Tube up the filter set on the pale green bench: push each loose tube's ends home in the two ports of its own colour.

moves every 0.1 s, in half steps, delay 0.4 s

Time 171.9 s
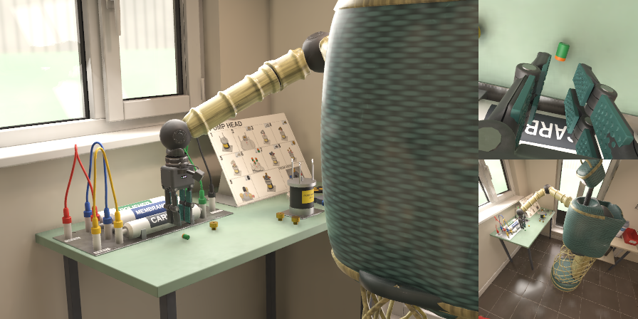C511 R453618653500600500427500431028e557507682

hold
R502502500
R502502500500500500482
hold
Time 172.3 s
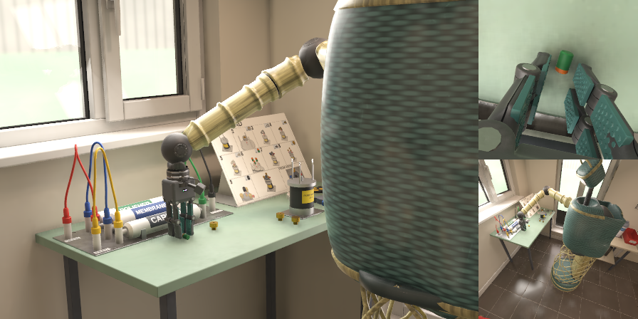C511 R454627653500600500428500431028e554511682

hold
hold
R500500498500500500496
R500500498500500500496
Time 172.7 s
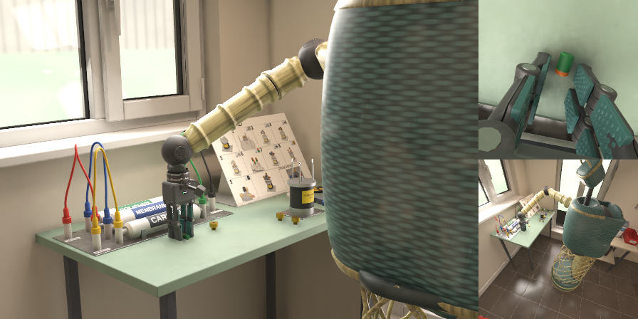C511 R454628653500600500428500431028e554511682

R500500500500500500504
hold
hold
hold
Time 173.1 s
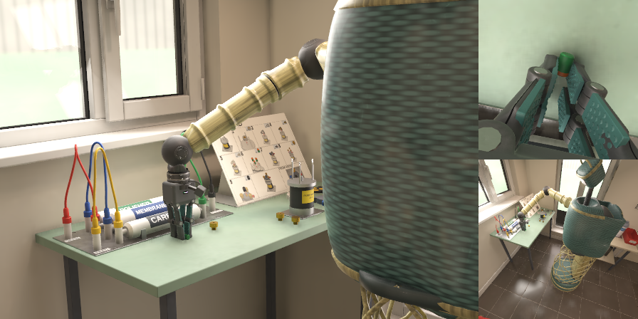C511 R454628653500600500428500431013e554511682

hold
R500488500
R498474500
R498450498502502500500
R502436498505502503500e521474505
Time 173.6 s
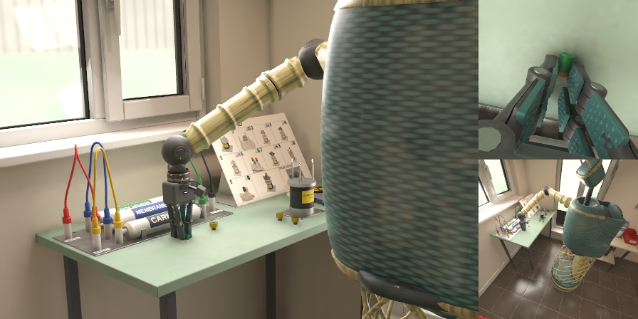C511 R454628653500600500428500431013e554511682

R505448495519500519500
R509470494536500534500
R511482490541498542500e529470503
R510486486541498540500e523486504
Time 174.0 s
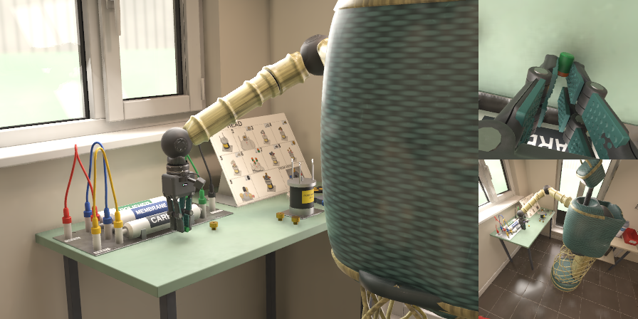C511 R453620653499600501427500431013e556508682

R510488486541498540500e517512505
R510492488541498540500e511530506
R510496488541498542500e501546504
R510500488544500543500e492560503
